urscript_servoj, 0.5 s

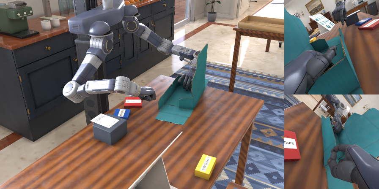R joints 100 52 -77 100 102 -83 -72, 381 -321 823, 22 20 -96, 40 88 27, 0, tips 33 78 94, 29 110 121, 5 40 64, -10 38 59, -22 37 54. L joints 29 54 -68 61 109 -71 -68, 502 8 770, -18 -41 -89, -10 91 -40, 0, tips 60 -93 84, 23 -58 116, 5 -61 121, -12 -57 115, -31 -56 103. Torso joints 461. Base. Camera 820 -1569 1596, -31 82 -48, 94 34 -3
servoj([1.7368, 0.9075, -1.3482, 1.7477, 1.7718, -1.4549, -1.2540]) # right
rq_move(255) # right
set_thumb([0.033, 0.078, 0.094]) # right
set_index([0.029, 0.110, 0.121]) # right
set_middle([0.005, 0.040, 0.064]) # right
set_ring([-0.010, 0.038, 0.059]) # right
set_little([-0.022, 0.037, 0.054]) # right
servoj([0.5022, 0.9357, -1.1936, 1.0654, 1.9052, -1.2470, -1.1827]) # left
rq_move(255) # left
set_thumb([0.060, -0.093, 0.084]) # left
set_index([0.023, -0.058, 0.116]) # left
set_middle([0.005, -0.061, 0.121]) # left
set_ring([-0.012, -0.057, 0.115]) # left
set_little([-0.031, -0.056, 0.103]) # left
set_torso([0.461])
set_base([0.000, 0.000, 0.0000])

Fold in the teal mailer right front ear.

servoj([1.5522, 0.8809, -1.3528, 1.5347, 1.7187, -1.3869, -1.3433]) # right
set_thumb([0.034, 0.078, 0.095]) # right
servoj([0.4885, 0.9279, -1.2037, 1.0347, 1.8974, -1.2520, -1.1867]) # left
set_middle([0.005, -0.060, 0.123]) # left
set_ring([-0.012, -0.056, 0.117]) # left
set_little([-0.032, -0.056, 0.103]) # left
set_torso([0.459])
set_base([0.000, 0.000, 0.0004])
